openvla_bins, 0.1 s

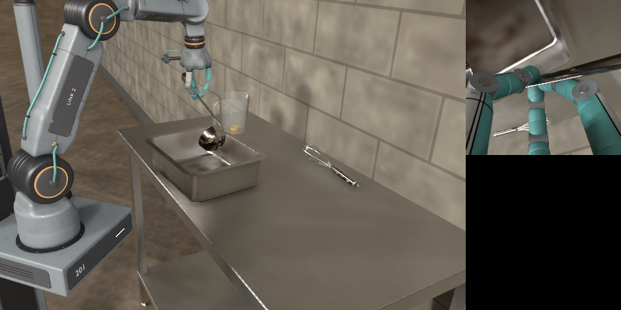R -112 -192 1343, 0 87 50, 43 -45 78, 1, tips 0 -13 146, -2 1 143, -9 -4 145. Camera 604, 2 -92 -40

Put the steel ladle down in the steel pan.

127 144 131 122 124 132 63 128 128 128 128 128 128 128 128 128
